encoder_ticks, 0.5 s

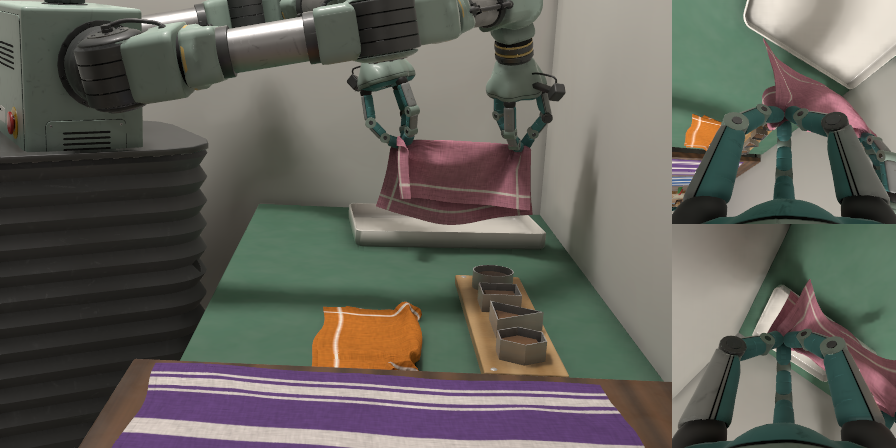R joints 104 35 -99 57 -103 90 19, 691 -292 190, 30 17 -94, -88 43 -20, 2, tips 0 -9 144, 7 4 143, -8 5 143. L joints 100 -9 -85 69 -117 93 87, 518 -206 191, 17 -30 -94, 82 57 -3, 4, tips 0 10 145, 8 -4 144, -9 -5 144. Torso joints 285. Base. Camera -323 -1535 433, 46 85 -24, 88 -47 3
3235,2448,917,2694,872,3073,2262,2,0,-9,144,7,4,143,-8,5,143,3189,1945,1086,2833,720,3111,3035,4,0,10,145,8,-4,144,-9,-5,144,285,0,0,2048

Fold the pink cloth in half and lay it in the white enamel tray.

3234,2446,918,2690,873,3072,2261,0,0,-1,140,-1,-1,138,2,-1,137,3189,1945,1085,2831,721,3111,3033,0,0,0,140,-4,3,137,1,0,138,285,0,-1,2048
